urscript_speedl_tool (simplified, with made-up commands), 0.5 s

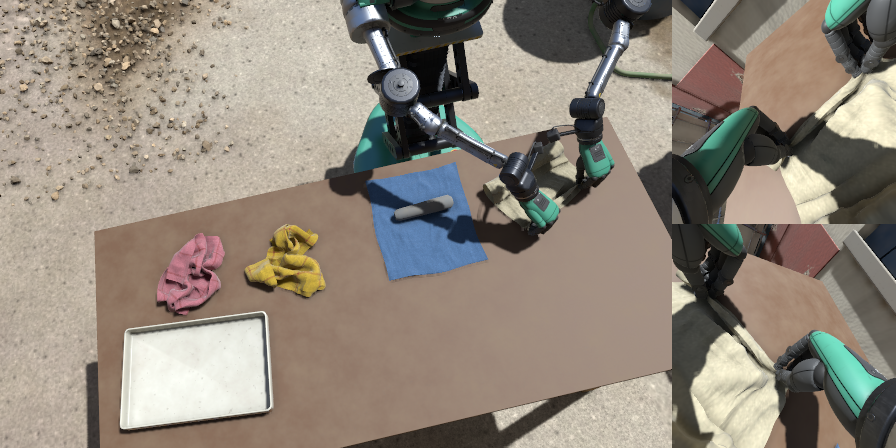R 434 1336 609, 0 100 0, 82 0 -57, 0, tips 16 44 124, 24 52 126, 2 48 125, -13 47 121, -28 49 110. L 567 1337 721, 0 100 0, -42 -1 91, 0, tips 15 -43 125, 18 -56 126, 2 -48 126, -12 -47 122, -27 -49 109. Base. Camera 2154, -6 91 42, 100 7 0

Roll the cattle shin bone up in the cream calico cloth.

right: speedl(in_tool([-0.016, 0.003, -0.012, -0.01, -0.01, 0.19]), a=5)
right: rq_move(255)
right: set_thumb([0.000, 0.000, 0.000])
right: set_index([0.000, 0.000, 0.000])
right: set_middle([0.000, 0.000, 0.000])
right: set_ring([0.000, 0.000, 0.000])
right: set_little([0.000, 0.000, 0.000])
left: speedl(in_tool([0.011, -0.042, -0.011, -0.02, 0.00, 0.21]), a=5)
left: rq_move(255)
left: set_thumb([0.000, 0.000, 0.000])
left: set_index([0.000, 0.000, 0.000])
left: set_middle([0.000, 0.000, 0.000])
left: set_ring([0.000, 0.000, 0.000])
left: set_little([0.000, 0.000, 0.000])
set_base([0.000, 0.000, 0.000])
